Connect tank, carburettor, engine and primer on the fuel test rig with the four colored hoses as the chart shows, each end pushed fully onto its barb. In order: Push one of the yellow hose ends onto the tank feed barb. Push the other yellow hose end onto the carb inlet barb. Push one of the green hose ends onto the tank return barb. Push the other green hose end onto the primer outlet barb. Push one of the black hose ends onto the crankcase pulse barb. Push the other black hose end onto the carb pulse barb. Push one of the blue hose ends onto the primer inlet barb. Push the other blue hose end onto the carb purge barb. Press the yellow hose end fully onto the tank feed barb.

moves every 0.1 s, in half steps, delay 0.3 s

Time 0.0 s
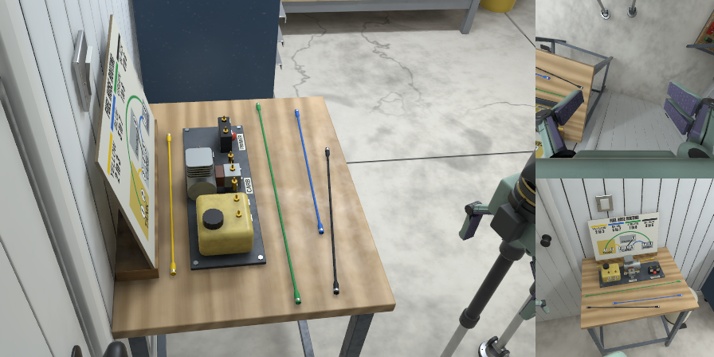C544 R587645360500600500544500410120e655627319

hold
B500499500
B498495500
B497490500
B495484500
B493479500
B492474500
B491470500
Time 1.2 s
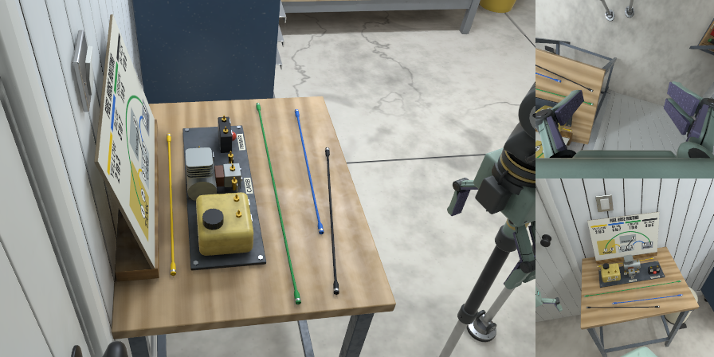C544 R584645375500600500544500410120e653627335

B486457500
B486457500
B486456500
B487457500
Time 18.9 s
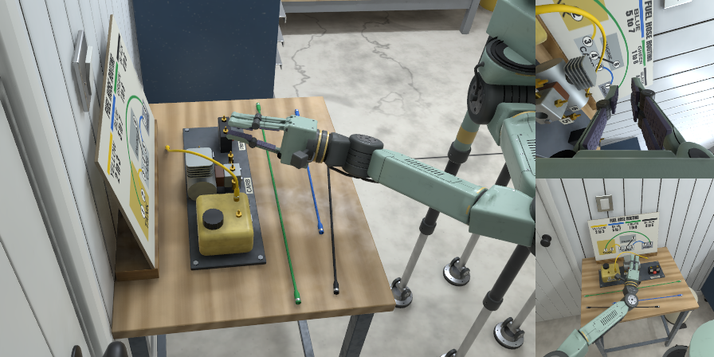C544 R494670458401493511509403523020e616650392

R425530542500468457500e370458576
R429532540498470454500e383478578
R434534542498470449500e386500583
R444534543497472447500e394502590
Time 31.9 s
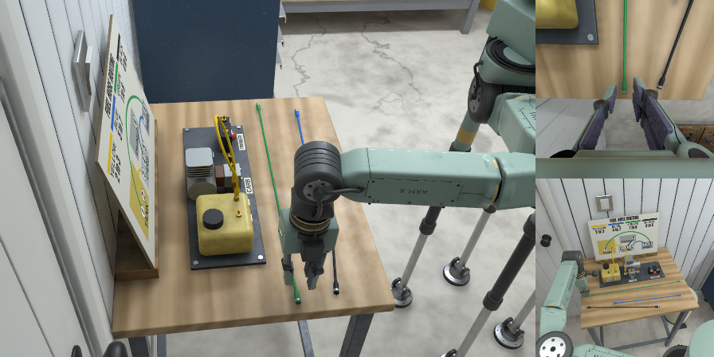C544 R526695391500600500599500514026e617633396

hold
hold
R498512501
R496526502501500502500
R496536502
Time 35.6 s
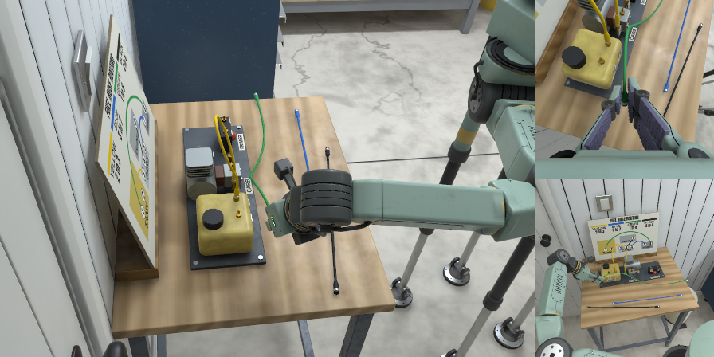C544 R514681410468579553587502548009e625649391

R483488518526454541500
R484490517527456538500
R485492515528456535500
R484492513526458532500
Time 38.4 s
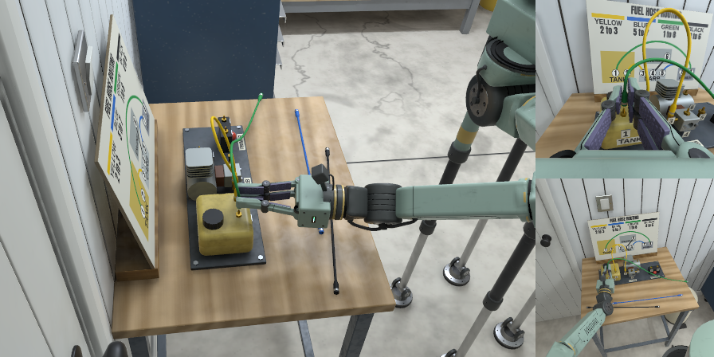C544 R502680420400502503503497600009e639636394

R500512500
R500516500
R500518500
R500522500
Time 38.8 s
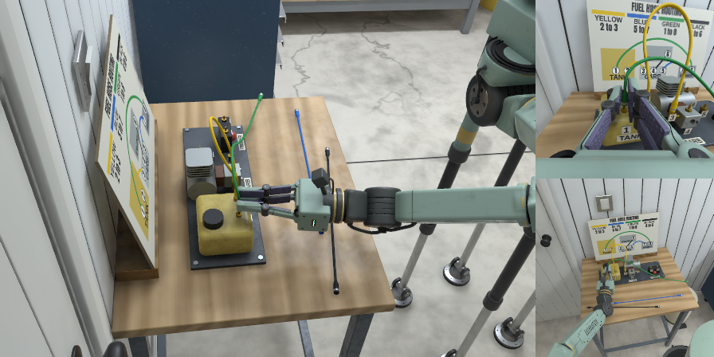C544 R502681420400502503503497600009e639638394

R500524500
R500524500
R502520499500500496500
hold
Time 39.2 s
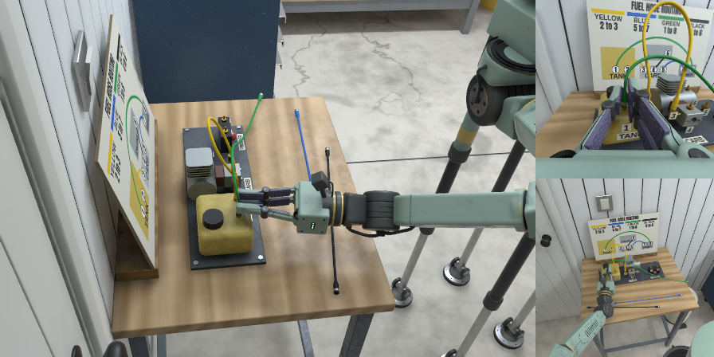C544 R502683420400500503503497600009e639641393

R500514500
R500508500
hold
hold
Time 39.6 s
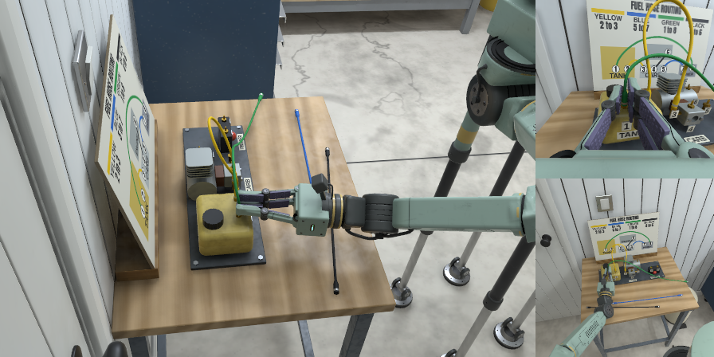C544 R502684420400499503503498600009e639642393

R502508499500500496514
R502508499500500496511
hold
hold
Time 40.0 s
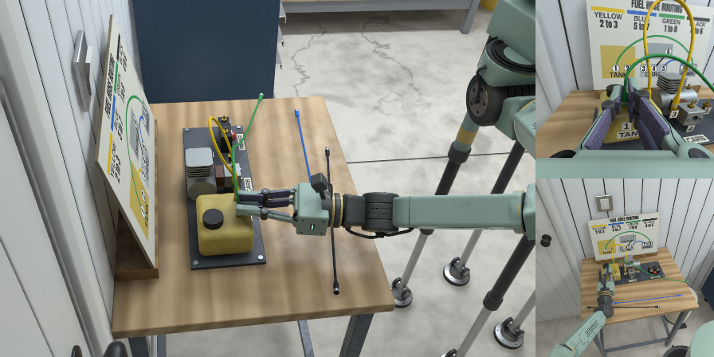C544 R502684420400501503503498600009e639640393

hold
R500500500500500500500
R507496501
R520494503504498500500e516484505
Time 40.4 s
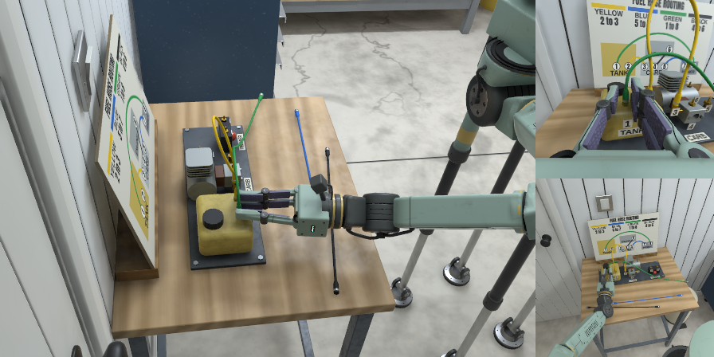C544 R502685420400502503503498600020e639640393

R530484514514496497506
R536474529529494491500
R530468543543492486500e528468515
R517468554552490484500e518484509
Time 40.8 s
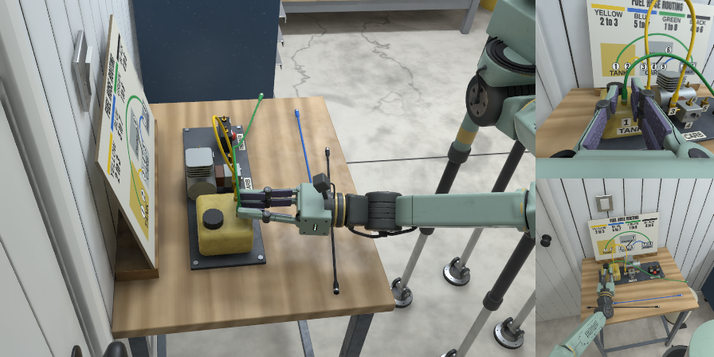C544 R505684421400503502502495600020e642637394

R506472562554490483500e499490503
R498474569553492481500e482478505
R493478572552492479500e469474505
R491480577551490477500e456478503
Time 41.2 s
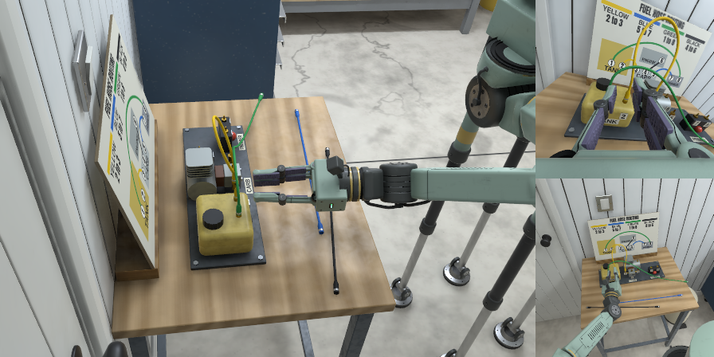C544 R510677431401513498493463593026e645631396

R490486584548488475500e440482502
R490492596544488472500e420496499
R489498603539486468500e399512497
R490506605536484465500e377524502
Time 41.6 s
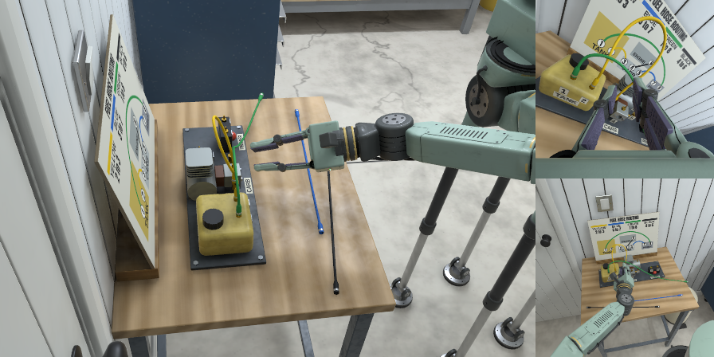C544 R509672446404529499479433572026e636626397

R493512610529484462500e357530512
R494518608522486461500e350528532
R496522608517486459500e352516549
R498524607514486458500
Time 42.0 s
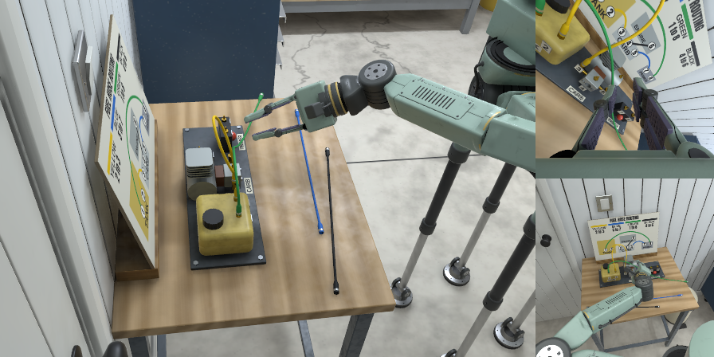C544 R506672468414550500456424547026e610631398

R498526603512486459500
R500528602509486457500e378514585
R502532606509486452500e381526595
R504536606507488449500
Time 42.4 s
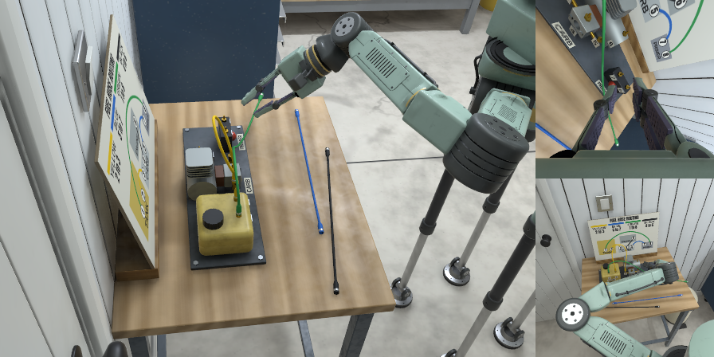C544 R506677491432574499430436533026e581631411

R508536600502488449500
R510540596500488448500
R509542581498490454500e439520603
R509540563495494462500e459510585
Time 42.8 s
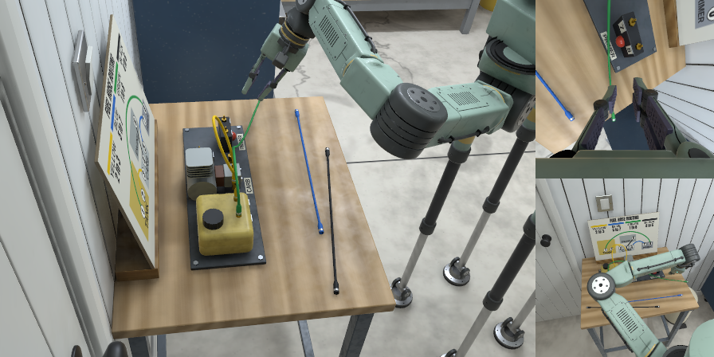C544 R506684513463593499409464522026e558635433

R506532542497496472500e474508561
R503526523499498485500e486510533
R500518509499498494500
R499508503
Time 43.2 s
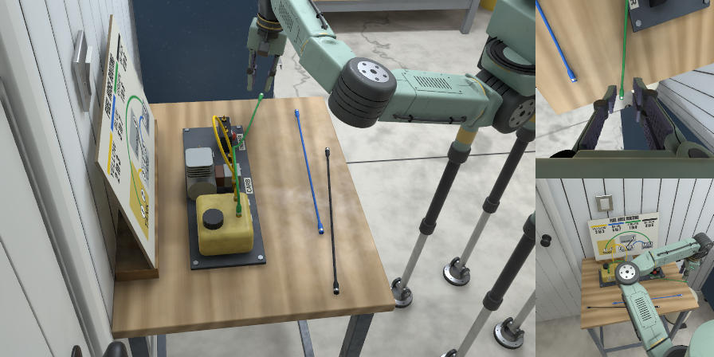C544 R508692530495600495401496516026e548638452

hold
hold
hold
hold
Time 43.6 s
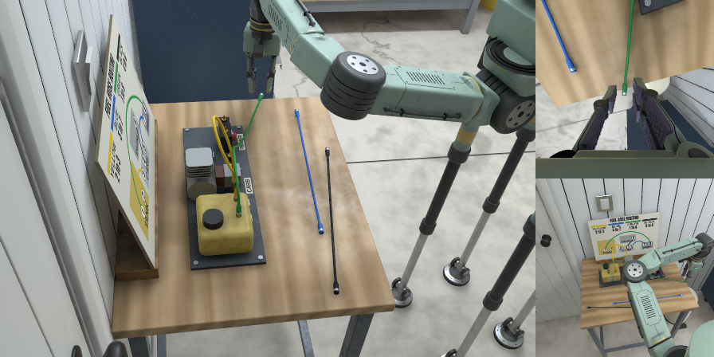C544 R508695532500600494401501514026e547639454

R499512498504504500500
R500526496509508500500
R500534496509508500500
R499534498506508499500
R499526498
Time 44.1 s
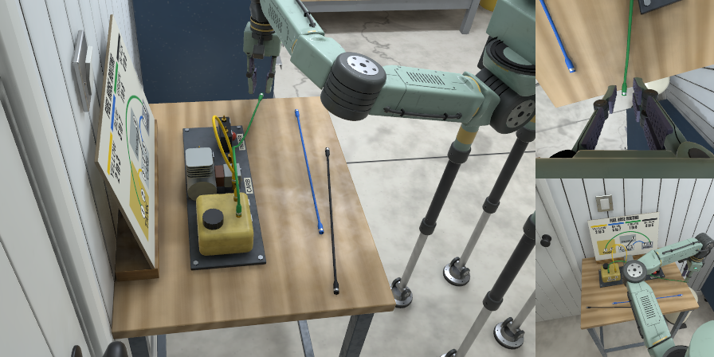C544 R508697531499600496401500516026e547642452

R499518498
R500508500
hold
R501502502500500500490
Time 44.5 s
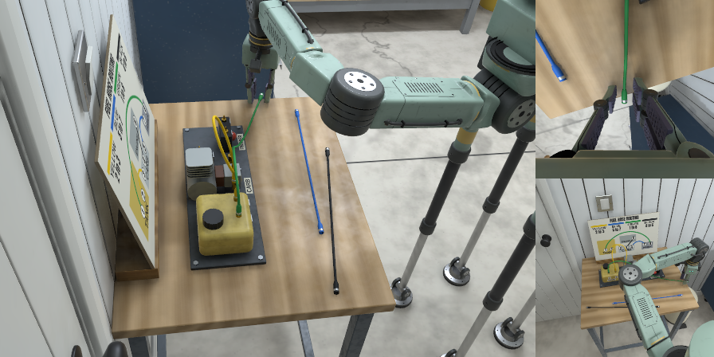C544 R508703531500600500402500521026e547646450

R500502500500500500474
hold
hold
R500500500
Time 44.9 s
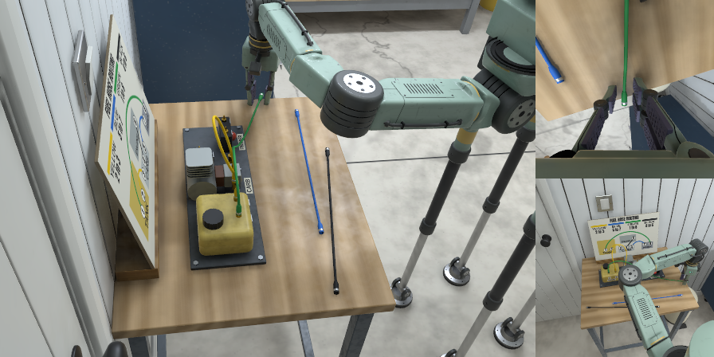C544 R508704531500600500402500521025e547646450

hold
hold
hold
hold
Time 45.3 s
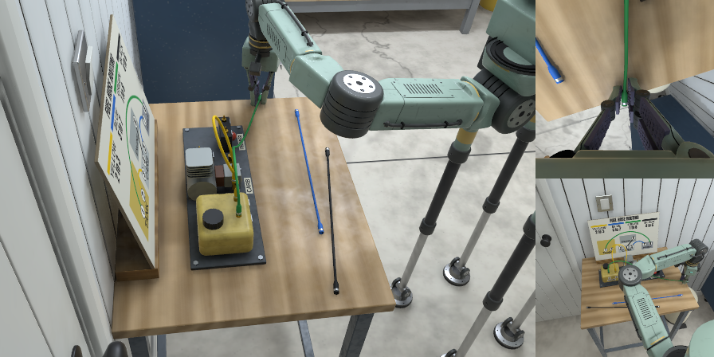C544 R508704531500600500402500521009e547646450

hold
R499486498499502503500
R497474495497504506500e504476500
R492464486487512518500e508458502
R487462480477520530500e512446505
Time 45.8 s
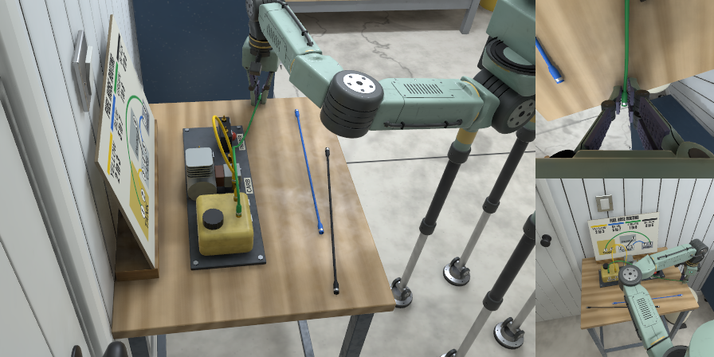C544 R508703531499600499402499521009e547646449

R482466471469528539500e515442503
R479474466465532541500e517444502
R478480462462534543500e512466498
R478482462460534544500e509484495
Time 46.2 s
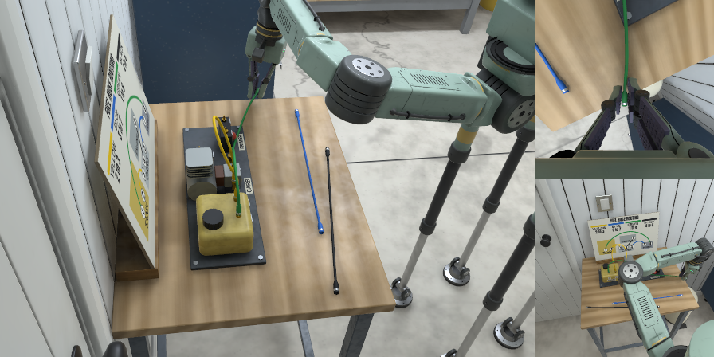C544 R505695526479597486408485535009e550635450

R478486459458534540500e510484493
R479484457457534539500e509492486
R479478452455534540500e513486482
R477478449455532540500e515490474
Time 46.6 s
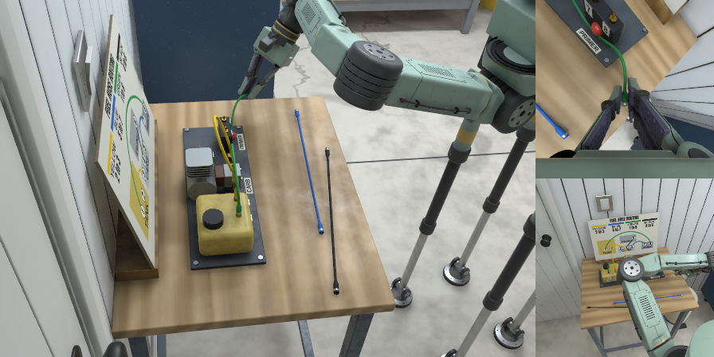C544 R501692518445578470427473563009e552630449

R476472442454530538500e518494466
R478468441454530538500e521504455
R482464444456526541500e520510453
R487468450463520540500e516524458
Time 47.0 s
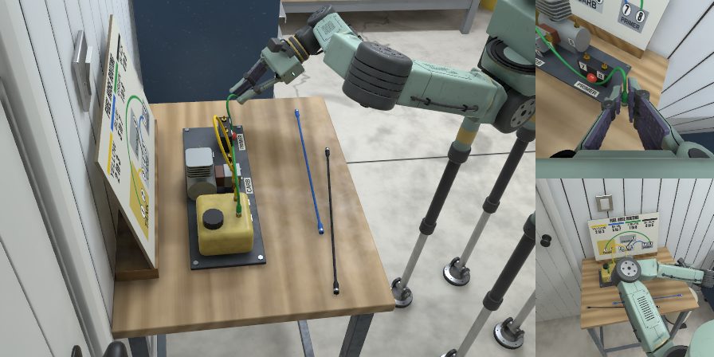C544 R496687507419548466452481586009e555628443

R488478461468510537500e503534471
R490492473477502533500e490526498
R490504485487498523500
R489510492494498510500
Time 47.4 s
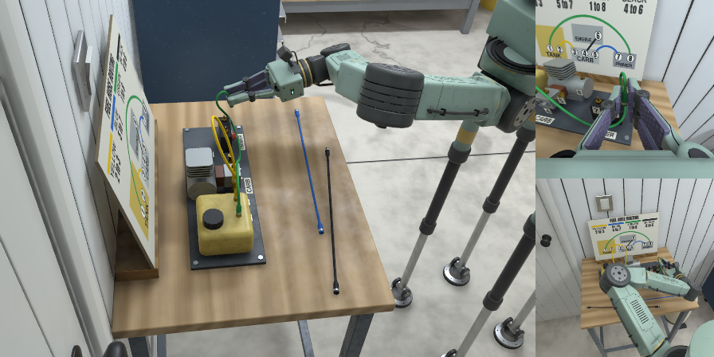C544 R493680496406514470469497595009e559632434

R492510498
hold
hold
hold
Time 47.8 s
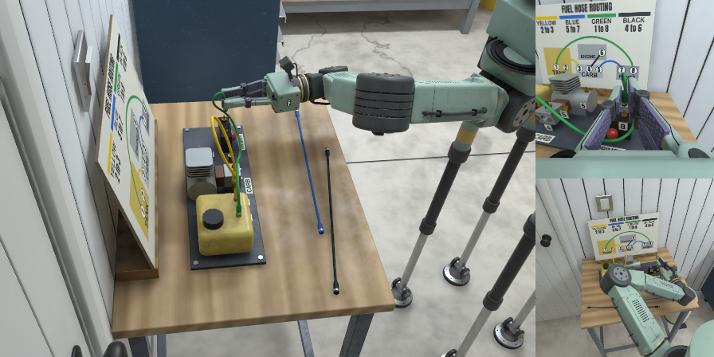C544 R491681494405502469469500595009e557635436

hold
R499504498504500503500
R501510497
R502512499503500501500
R500510500
R498510501
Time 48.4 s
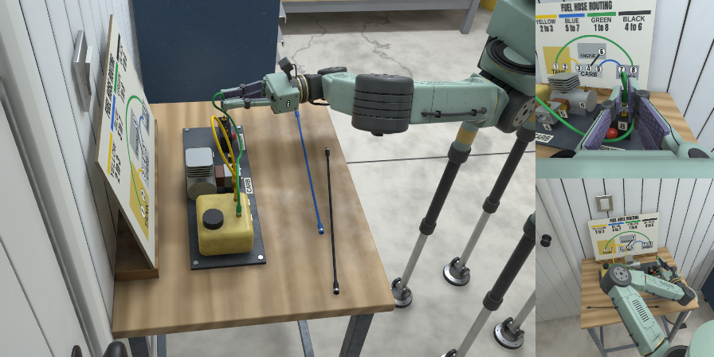C544 R491682494405502469469498595009e556636436

R500512500
R500512500
R500512500
hold
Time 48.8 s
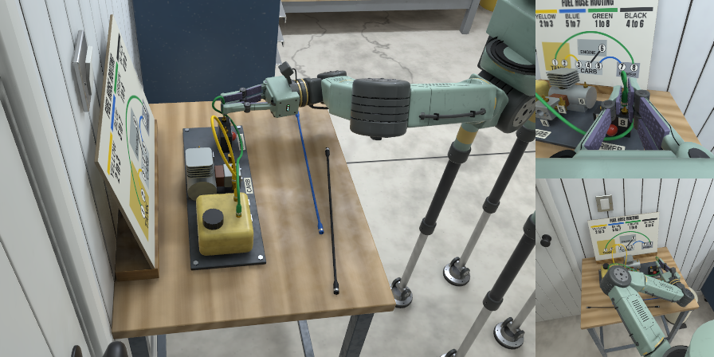C544 R491684494405502469469497595009e556637436

hold
hold
R500514500
R500520500
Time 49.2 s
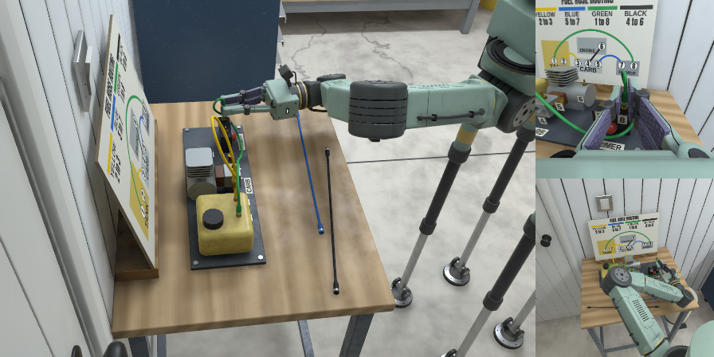C544 R491685494405501469469497595009e555638436

R500524500
R500524500
hold
hold
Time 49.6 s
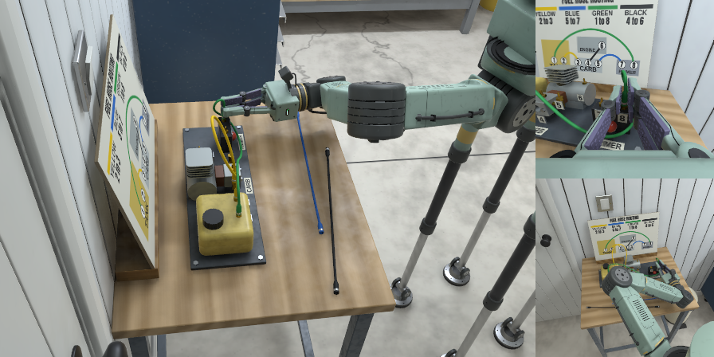C544 R491687494405500469469497595009e555640437

R500512500
R502506499
hold
hold
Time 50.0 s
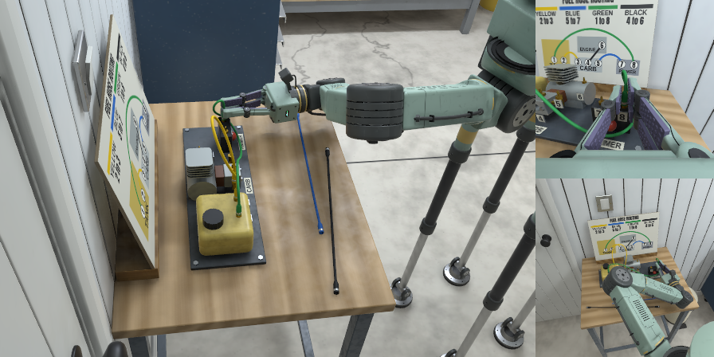C544 R491687494405500469469497595009e554640437

R502500499
R502494499
R502490499
R503486501
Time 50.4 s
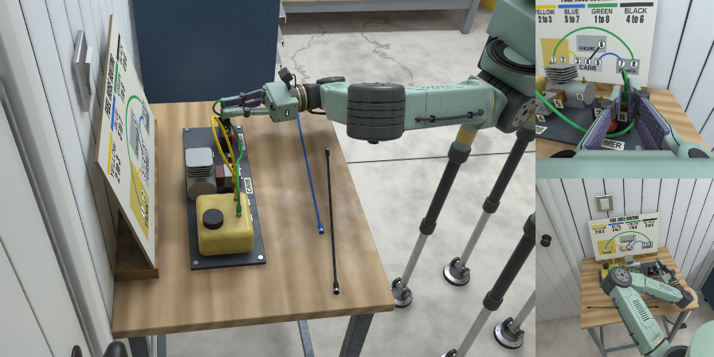C544 R491687494405501469469497595009e555639436

R503480501
R502476499
R502474499
R502482499
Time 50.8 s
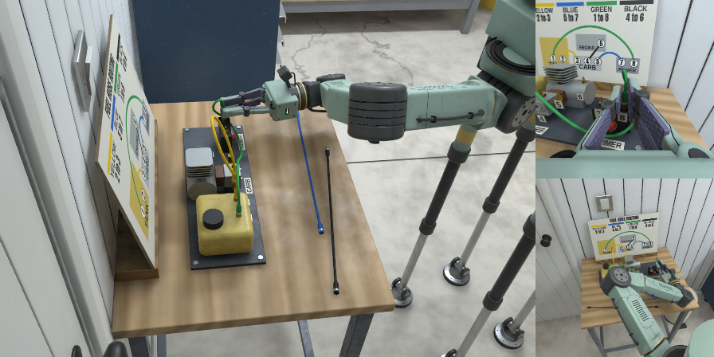C544 R491686494405503469469497595009e556638436

R500490500
R500492500
hold
hold
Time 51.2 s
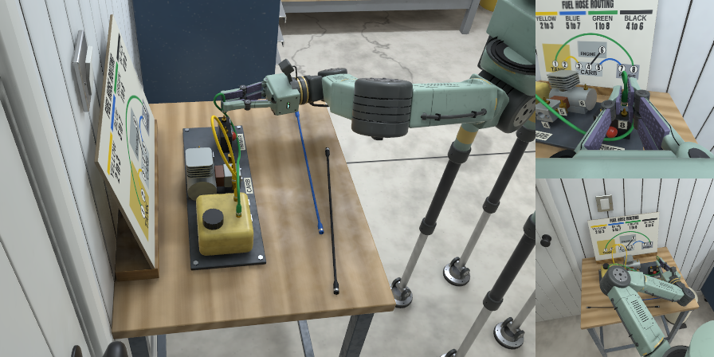C544 R491682494405502469469497595009e557636435

hold
R504492507506502503500
R506484515514506504500
R508478523518510504500e507494492
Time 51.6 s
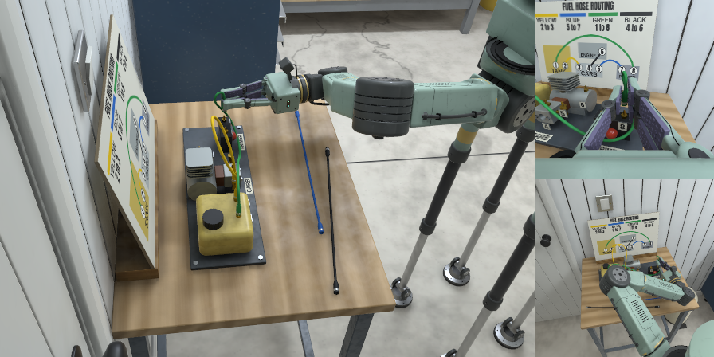C544 R491681494405502469469497595009e557636435

R510476531522514507500
R510476544527518508500
R509480556531520511500
R506486567532522513500
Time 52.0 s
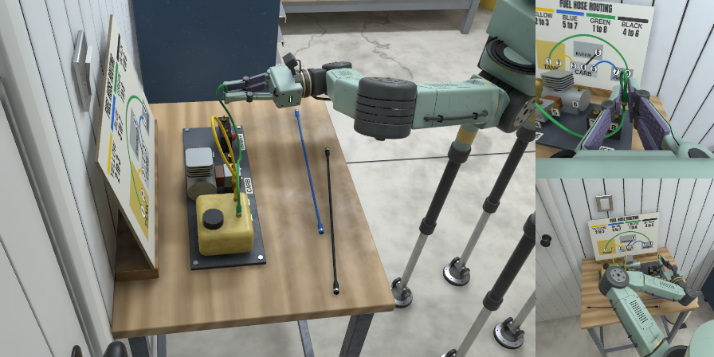C544 R493677499403502476476484596009e558635433

R504492575530522514500
R501500579528522515500e474534527
R498506578525522514500e474534532
R499508571523520513500e477532528
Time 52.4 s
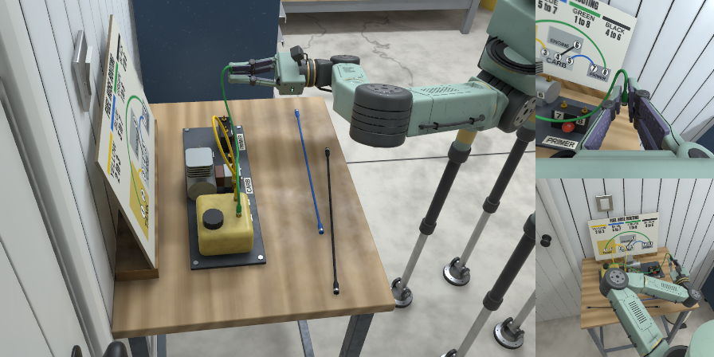C544 R494674513400497491492461592009e555641435

R499506557519516510500e481528524
R499506546514514509500
R499506532509510504500
R500502518505506502500
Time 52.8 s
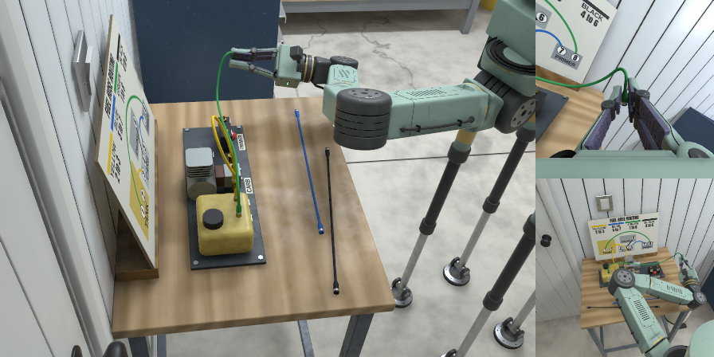C544 R494675528401489503509446584009e550648442

hold
R500500500
hold
hold
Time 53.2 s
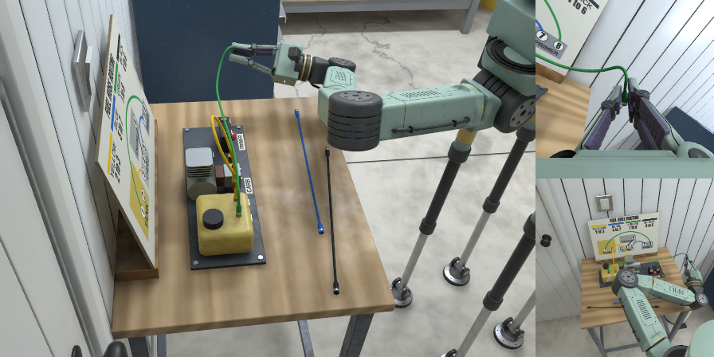C544 R494675532401486508514442581009e549651444

R499500498495498498500
R496498497487496498500
R495496496482494496500
R495494496477492494500
R494494494471490493500
